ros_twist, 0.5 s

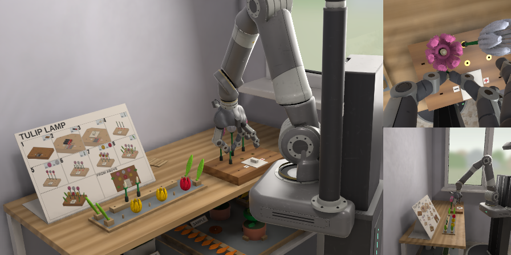R 394 -257 898, 11 -22 -97, -60 -80 11, 1, tips 0 -12 174, 30 94 176, 0 12 176, -30 94 176. Base. Camera -342 1381 1608, 45 -83 -33, -89 -46 -6

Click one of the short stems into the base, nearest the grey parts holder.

twist: {linear: {x: -0.001, y: 0.002, z: 0.026}, angular: {x: 0.00, y: 0.00, z: 0.00}}
gripper: {position: 0.000}
thumb: {thumb_x: 0.000, thumb_y: 0.000, thumb_z: 0.000}
index: {index_x: 0.000, index_y: 0.000, index_z: 0.000}
middle: {middle_x: 0.000, middle_y: -0.002, middle_z: -0.001}
ring: {ring_x: 0.000, ring_y: 0.000, ring_z: 0.000}
cmd_vel: {linear: {x: 0.000, y: 0.000}, angular: {z: 0.000}}
